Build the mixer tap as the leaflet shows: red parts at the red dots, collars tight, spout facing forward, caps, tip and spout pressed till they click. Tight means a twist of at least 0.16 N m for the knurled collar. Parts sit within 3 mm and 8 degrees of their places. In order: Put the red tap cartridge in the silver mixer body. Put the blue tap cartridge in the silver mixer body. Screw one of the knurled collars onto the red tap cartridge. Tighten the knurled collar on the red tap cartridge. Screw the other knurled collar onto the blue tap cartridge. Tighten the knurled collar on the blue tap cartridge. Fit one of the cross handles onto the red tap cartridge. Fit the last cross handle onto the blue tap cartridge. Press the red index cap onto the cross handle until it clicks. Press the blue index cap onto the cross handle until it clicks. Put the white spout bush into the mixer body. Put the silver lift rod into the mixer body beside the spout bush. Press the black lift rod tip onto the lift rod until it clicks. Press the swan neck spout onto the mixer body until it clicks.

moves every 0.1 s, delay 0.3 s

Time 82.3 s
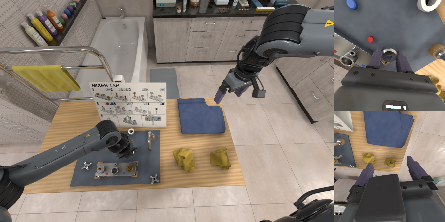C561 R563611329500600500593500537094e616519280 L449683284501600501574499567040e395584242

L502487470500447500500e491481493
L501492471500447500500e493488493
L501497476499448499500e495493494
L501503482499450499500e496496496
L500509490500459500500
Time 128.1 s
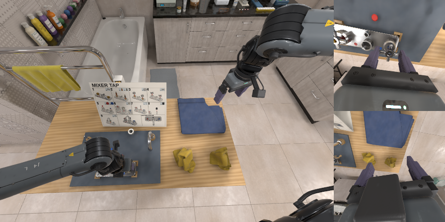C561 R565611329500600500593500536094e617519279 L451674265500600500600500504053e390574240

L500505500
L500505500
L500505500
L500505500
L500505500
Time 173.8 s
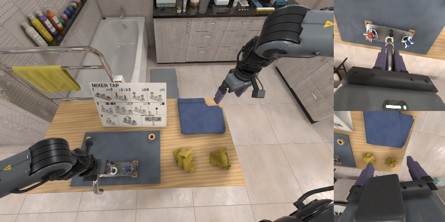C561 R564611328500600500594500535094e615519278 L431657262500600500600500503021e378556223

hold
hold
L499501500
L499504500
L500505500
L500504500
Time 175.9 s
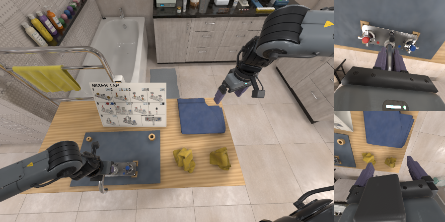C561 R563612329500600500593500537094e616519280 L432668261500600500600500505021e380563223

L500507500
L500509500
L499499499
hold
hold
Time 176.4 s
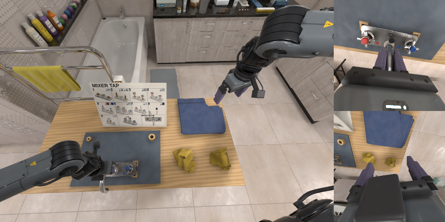C561 R564611328500600500594500535094e615519278 L431669262500600500600500503021e378563226

hold
hold
hold
L499499499500500500513
hold
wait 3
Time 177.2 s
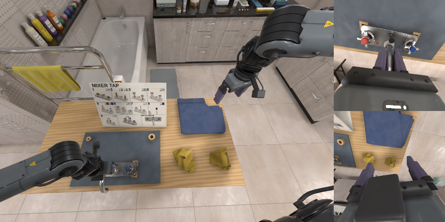C561 R564611328500600500594500535094e615519278 L431668262500600500600500503021e378563225

hold
L500497500500500500525
L500489500
L500478500
L500463500
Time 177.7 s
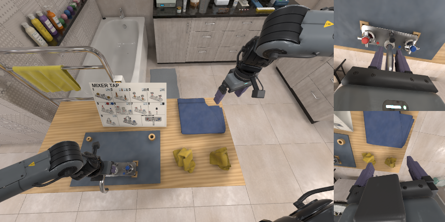C561 R563612329500600500593500537094e616519280 L432668261500600500600500505049e380563223

L498453500
L495455499e498474485
L487463495
L472474489
L460483484e488494456
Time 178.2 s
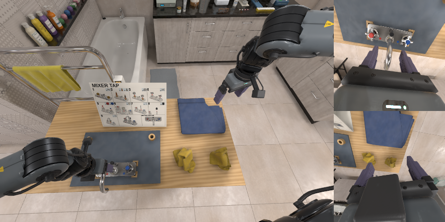C561 R564611328500600500594500535094e615519278 L430648262500600501600500503059e377552219

L459491484e490495457
L465495487e493501465
L476498491e495505477
L486499495
L494500498
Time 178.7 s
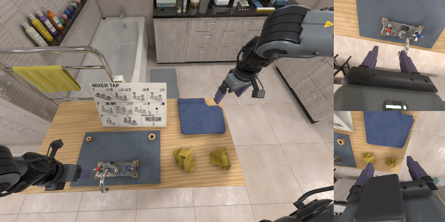C561 R563612329500600500593500537094e616519280 L412639253501600500600499504059e373550195

L498500499
hold
hold
hold
hold
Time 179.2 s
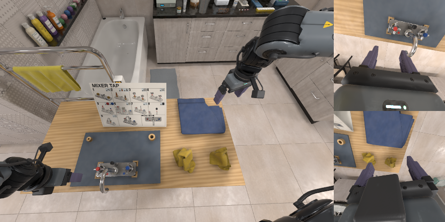C561 R564611328500600500594500535094e615519278 L407639253501600500600499503059e370551193

hold
hold
hold
hold
hold
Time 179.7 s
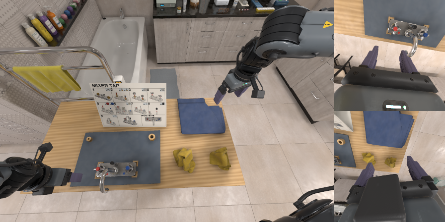C561 R563612329500600500593500537094e616519280 L408639252500600500600500505059e372551191

done
